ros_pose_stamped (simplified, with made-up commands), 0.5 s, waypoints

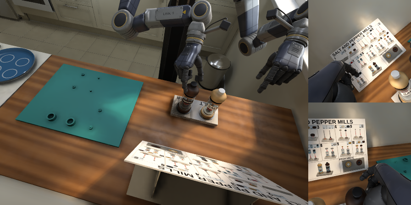R 503 126 1034, 29 43 -85, 82 -57 0, 49, tips 15 3 124, 15 91 126, 6 43 74, -10 41 64, -21 39 59. L 488 334 1095, 21 -16 -97, -95 22 -24, 55, tips 15 1 125, 15 -94 126, 6 -43 74, -10 -40 66, -21 -39 60. Base. Camera 928 48 1463, -57 -8 -82, -24 97 7
right_pose: {position: {x: 0.5026, y: 0.1258, z: 1.0337}, orientation: {x: -0.854, y: -0.446, z: -0.238, w: 0.126}}
right_gripper: {position: 0.0495}
right_thumb: {thumb_x: 0.0152, thumb_y: 0.0027, thumb_z: 0.1244}
right_index: {index_x: 0.0152, index_y: 0.0912, index_z: 0.1257}
right_middle: {middle_x: 0.0065, middle_y: 0.0433, middle_z: 0.0737}
right_ring: {ring_x: -0.0099, ring_y: 0.0409, ring_z: 0.0639}
right_little: {little_x: -0.0215, little_y: 0.0388, little_z: 0.0595}
left_pose: {position: {x: 0.4877, y: 0.3343, z: 1.0945}, orientation: {x: -0.613, y: 0.779, z: -0.127, w: 0.033}}
left_gripper: {position: 0.0546}
left_thumb: {thumb_x: 0.0150, thumb_y: 0.0007, thumb_z: 0.1246}
left_index: {index_x: 0.0150, index_y: -0.0942, index_z: 0.1256}
left_middle: {middle_x: 0.0063, middle_y: -0.0435, middle_z: 0.0744}
left_ring: {ring_x: -0.0098, ring_y: -0.0403, ring_z: 0.0658}
left_little: {little_x: -0.0210, little_y: -0.0386, little_z: 0.0598}
base: {forward: 0.0000, left: 0.0000, turn_left: 0.000}

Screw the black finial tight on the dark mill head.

right_pose: {position: {x: 0.5000, y: 0.1157, z: 1.0206}, orientation: {x: -0.782, y: -0.454, z: -0.362, w: 0.227}}
right_gripper: {position: 0.0496}
right_thumb: {thumb_x: 0.0153, thumb_y: 0.0030, thumb_z: 0.1248}
right_index: {index_x: 0.0154, index_y: 0.0913, index_z: 0.1259}
right_middle: {middle_x: 0.0065, middle_y: 0.0433, middle_z: 0.0738}
right_ring: {ring_x: -0.0099, ring_y: 0.0399, ring_z: 0.0655}
right_little: {little_x: -0.0208, little_y: 0.0392, little_z: 0.0598}
left_pose: {position: {x: 0.4870, y: 0.3286, z: 1.0941}, orientation: {x: -0.612, y: 0.780, z: -0.127, w: 0.033}}
left_thumb: {thumb_x: 0.0151, thumb_y: 0.0012, thumb_z: 0.1245}
left_index: {index_x: 0.0150, index_y: -0.0937, index_z: 0.1255}
left_middle: {middle_x: 0.0063, middle_y: -0.0440, middle_z: 0.0743}
left_ring: {ring_x: -0.0099, ring_y: -0.0402, ring_z: 0.0658}
left_little: {little_x: -0.0207, little_y: -0.0386, little_z: 0.0598}
